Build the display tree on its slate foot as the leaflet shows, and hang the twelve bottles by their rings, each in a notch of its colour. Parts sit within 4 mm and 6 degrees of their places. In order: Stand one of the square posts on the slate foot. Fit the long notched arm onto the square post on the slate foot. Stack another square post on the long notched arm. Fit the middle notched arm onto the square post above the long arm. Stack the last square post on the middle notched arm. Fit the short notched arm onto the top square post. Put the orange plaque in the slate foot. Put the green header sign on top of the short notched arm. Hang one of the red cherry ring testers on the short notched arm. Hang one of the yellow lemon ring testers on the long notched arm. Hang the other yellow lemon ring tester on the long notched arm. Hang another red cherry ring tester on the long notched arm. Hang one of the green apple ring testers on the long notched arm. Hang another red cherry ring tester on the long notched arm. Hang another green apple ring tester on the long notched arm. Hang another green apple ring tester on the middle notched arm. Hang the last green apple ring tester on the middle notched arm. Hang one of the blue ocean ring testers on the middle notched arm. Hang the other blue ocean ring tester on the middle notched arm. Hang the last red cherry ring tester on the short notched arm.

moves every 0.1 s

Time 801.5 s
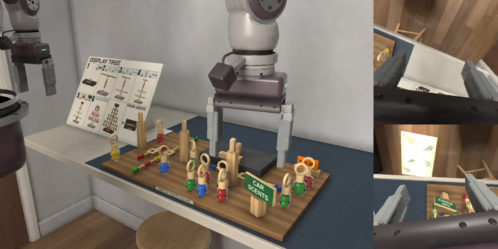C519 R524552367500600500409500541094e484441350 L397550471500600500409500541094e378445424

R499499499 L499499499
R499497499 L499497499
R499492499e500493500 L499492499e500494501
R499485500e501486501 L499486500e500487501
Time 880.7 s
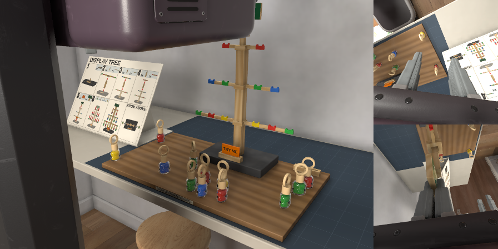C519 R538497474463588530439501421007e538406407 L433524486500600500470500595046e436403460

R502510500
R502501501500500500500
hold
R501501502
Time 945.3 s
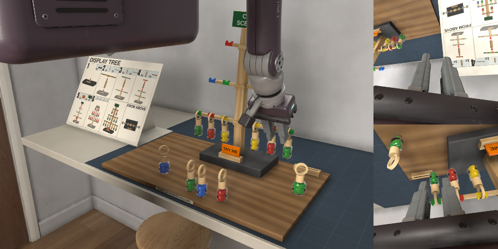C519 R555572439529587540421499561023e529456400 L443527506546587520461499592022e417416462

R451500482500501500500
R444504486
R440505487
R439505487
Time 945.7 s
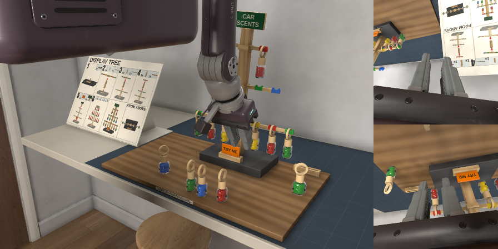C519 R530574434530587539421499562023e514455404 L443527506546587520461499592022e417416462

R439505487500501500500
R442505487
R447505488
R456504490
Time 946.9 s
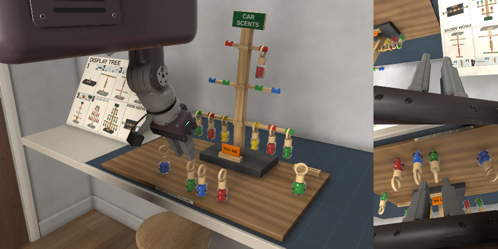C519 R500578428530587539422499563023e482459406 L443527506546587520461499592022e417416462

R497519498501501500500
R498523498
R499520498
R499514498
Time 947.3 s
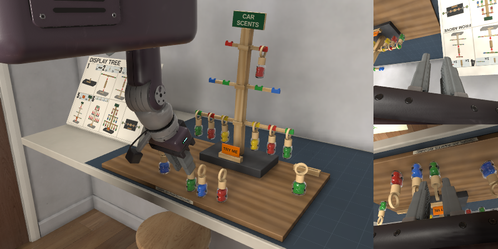C519 R499587428531587539423499563023e481468406 L443527506546587520461499592022e417416462

R500506498
hold
R500499499
hold
R500499499500500500477
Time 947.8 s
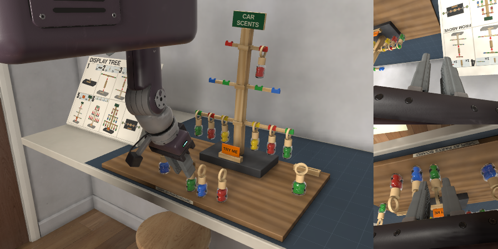C519 R499588428530587539423499563023e481470406 L443527506546587520461499592022e417416462

hold
hold
hold
R500498499
R500492499
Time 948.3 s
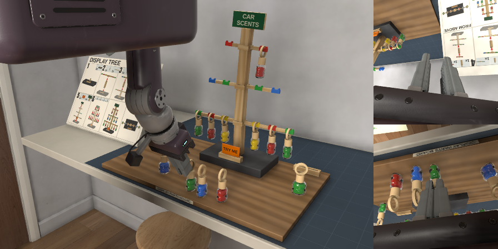C519 R499588428530587539423499563004e481469406 L443527506546587520461499592022e417416462

R501486500
R502483507
R504482516
R507483531
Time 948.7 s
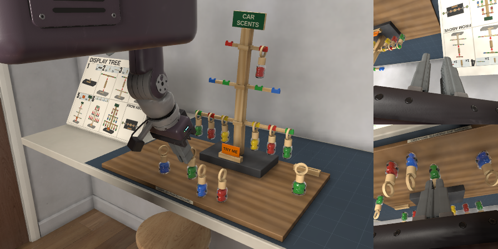C519 R500581433530587539422499563004e482463407 L443527506546587520461499592022e417416462

R510483544500499500500
R511480551
R511476553
R511472552
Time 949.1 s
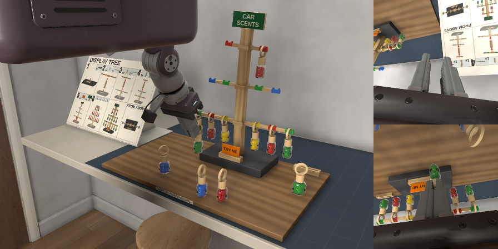C519 R504572455529587539422499562004e488456412 L443527506546587520461499592022e417416462

R511467550500500499500
R510462547
R510461544
R509463540500499500500
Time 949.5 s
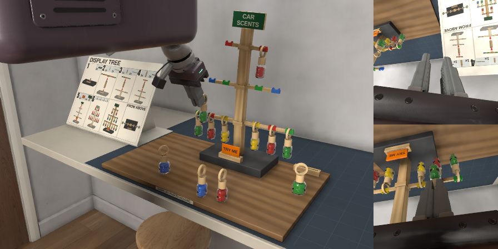C519 R509556476530587539422499562005e492448417 L443527506546587520461499592022e417415462

R507467535
R505475525
R503483515500500500500
R501492506
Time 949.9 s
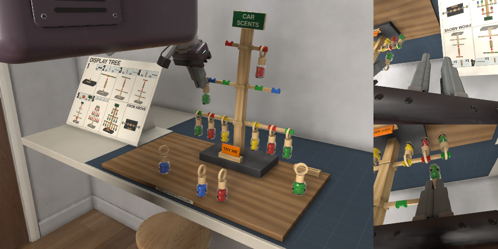C519 R511547486529587540421499562004e493444418 L443527506546587520461499592022e417415462

hold
R500499498
hold
hold
hold
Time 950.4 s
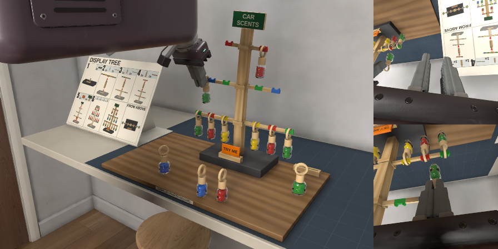C519 R511547486530587540421499562004e493444418 L443527506546587520461499592022e417415462

R501497497501499500500
R502495495502499501500
R506495493
R510498490
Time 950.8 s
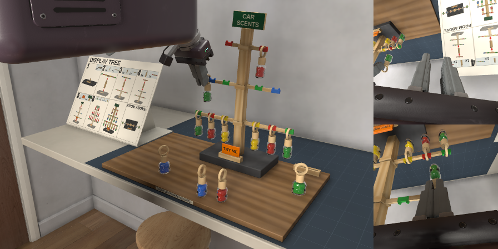C519 R512546485528587541421497561004e494442417 L443527506546587520461499592022e417415462

R514499487
R517500484
R520500483
R522501482
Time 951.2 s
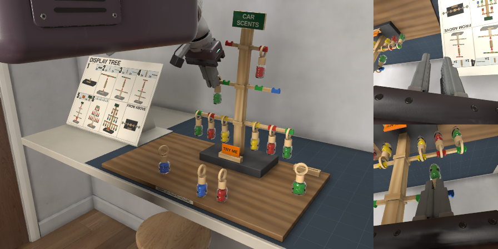C519 R520546479528587541421497561004e499440416 L443527506546587520461499592022e417415462

R517500485
R511500489
R506503493
R502507497
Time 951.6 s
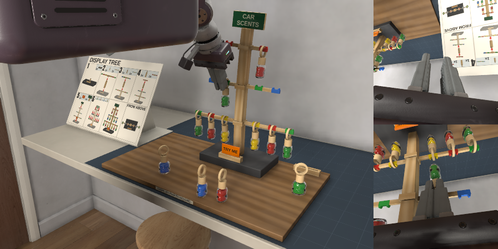C519 R524548475528587541421497561004e503439415 L443527506546587520461499592022e417415462

hold
R500501499
hold
hold
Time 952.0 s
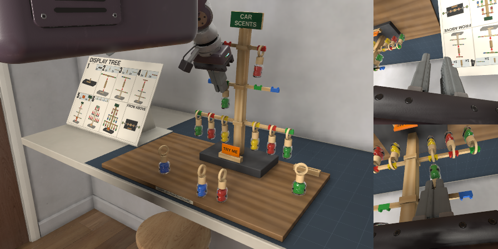C519 R524549476528587541421497561004e503440415 L443527506546587520461499592022e417415462

R500499498501500500500
R500499498
hold
hold
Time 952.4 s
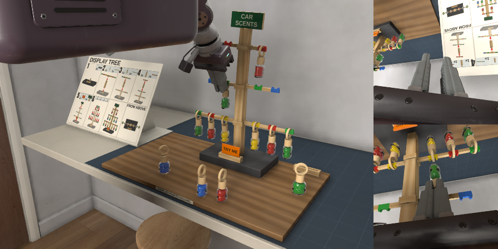C519 R524549476528587541421497561004e503440415 L443527506546587520461499592022e417415462

R500499498500500500519
hold
hold
hold
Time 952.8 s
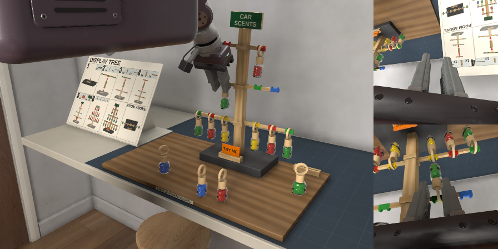C519 R524549476528587541421497561023e503440415 L443527506546587520461499592022e417415462

R500499497
R498495494500502500500
R496491490499504500500
R496489485499508500500
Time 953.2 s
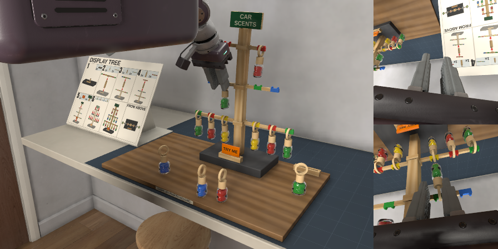C519 R523546473530587539423497564023e502438415 L443527506546587520461499592022e417415462

R500492479500511500500
R509503474500514500500
R518515470499518499500
R527525465499522499500
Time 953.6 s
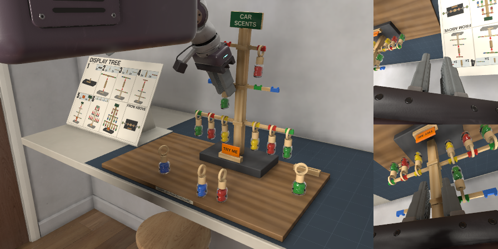C519 R528549463539587531440498580023e501437414 L443527506546587520461499592022e417415462

R533530460500526500500
R535532456500528500500
R535532454499528499500
R535532453499528499500
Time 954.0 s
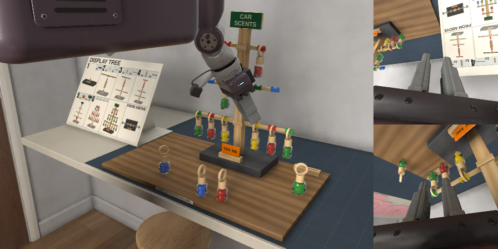C519 R543564445547587512477499597023e509447414 L443527506546587520461499592022e417415462

R533531455499528499500
R529528460500525499500
R524523467500521499500
R517516476500515500500
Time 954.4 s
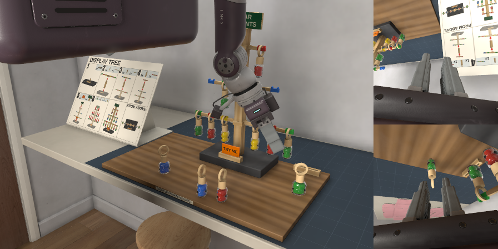C519 R555575430549587494512500599023e518459413 L443527506546587520461499592022e417415462

R510510485500509500500
R504504492
hold
hold
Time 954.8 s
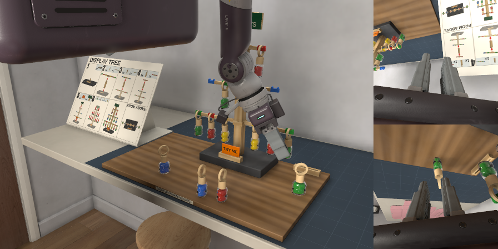C519 R556577427548587492517500599023e521462412 L443527506546587520461499592022e417416462

hold
R503505500
R505511501
R509517500501500499500
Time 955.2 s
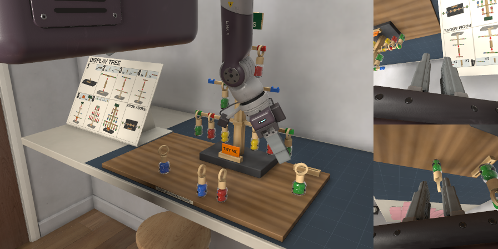C519 R558581428548587492517500599023e521464412 L443527506546587520461499592022e417416462

R511520499
R510519498
R507513498
R504506498
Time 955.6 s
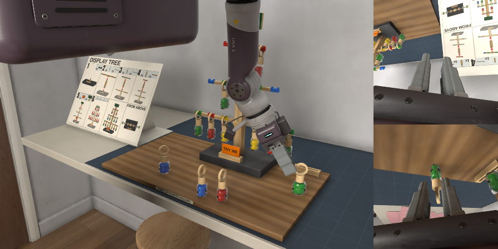C519 R562588428549587492517499599023e524473410 L443527506546587520461499592022e417416462

hold
hold
hold
R500500499500500500477
hold
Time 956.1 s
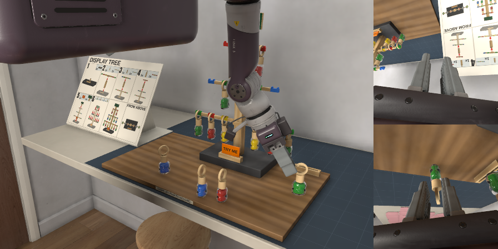C519 R562588428549587492517499599016e524473410 L443527506546587520461499592022e417416462

hold
hold
R500496499500498500500
R499491499500496500500
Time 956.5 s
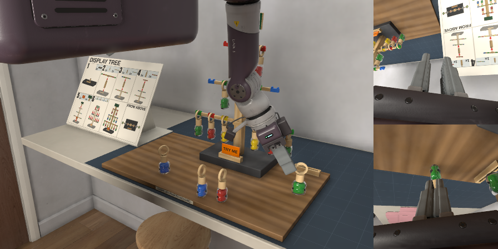C519 R562588428549587493516499599004e524473410 L443527506546587520461499592022e417416462

R496482500500491500500
R493472501500486500500
R492464503500481501500
R492459505500478501500
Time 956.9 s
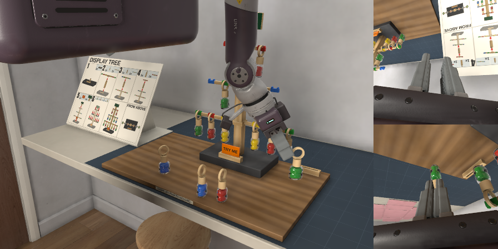C519 R559577429550587503496499600004e523461410 L443527506546587520461499592022e417416462

R493458509500475500500
R495459515500472500500
R499461521500470500500
R502464525500469501500
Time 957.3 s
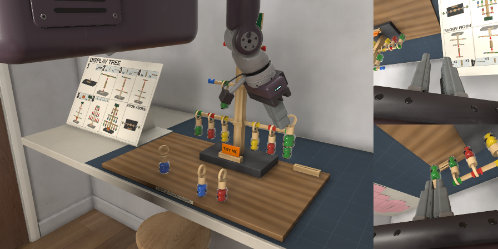C519 R557559435545587522457499590004e523443405 L443527506546587520461499592022e417416462

R504470527500470501500
R506475528501473501500
R506481523501478500500
R505487516501485500500
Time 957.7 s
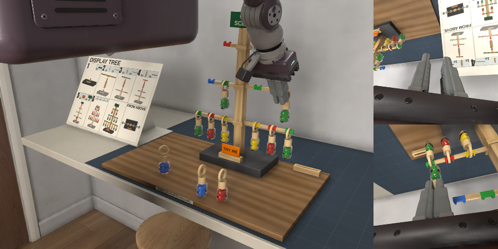C519 R559549446533587537426499567004e526436400 L443527506546587520461499592022e417416462

R503492509501492500500
R501496502500497500500
hold
hold
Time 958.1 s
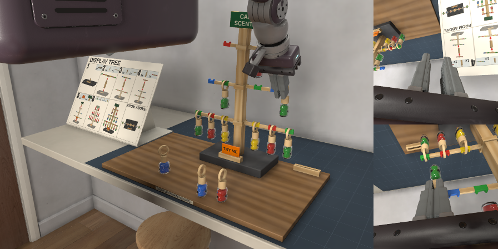C519 R559547448530587540421499561004e527435399 L443527506546587520461499592022e417416462

hold
R497499499
R494499500500499500500
R491499503
R489499505
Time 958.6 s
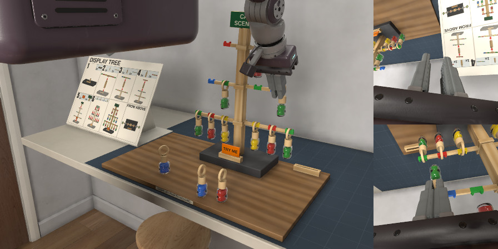C519 R557547449530587540420499561004e526435400 L443527506546587520461499592022e417416462

R486499508
R483499511
R480499514
R478498516
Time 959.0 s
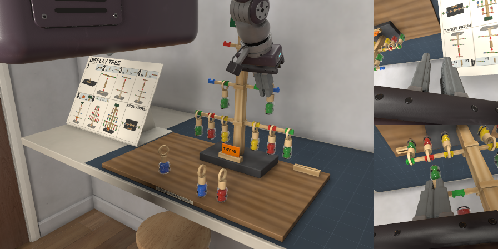C519 R550547455529587540421499561004e521435404 L443527506546587520461499592022e417416462

R481499513
R487499508
R495502504
R499506501
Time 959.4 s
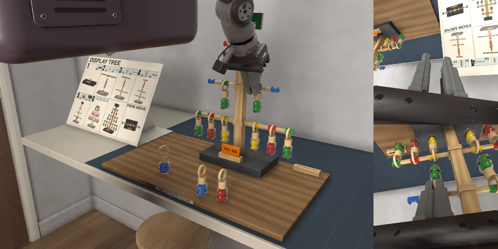C519 R544547459529587540420499561004e517436407 L443527506546587520461499592022e417415462

R501505499
hold
hold
hold
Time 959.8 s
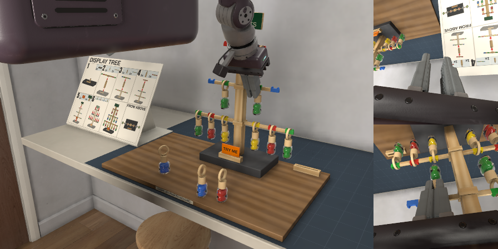C519 R544549459529587540420499561004e517437407 L443527506546587520461499592022e417416462

hold
hold
hold
R500499498500500500517 L502503494
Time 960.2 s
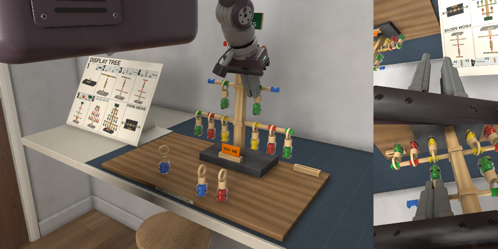C519 R544549459529587540420499561004e517437407 L443527506546587520461499592022e417416462

L505509487
L511518477500499500500
R500498498 L517525468
R497495495500499500500 L521532461
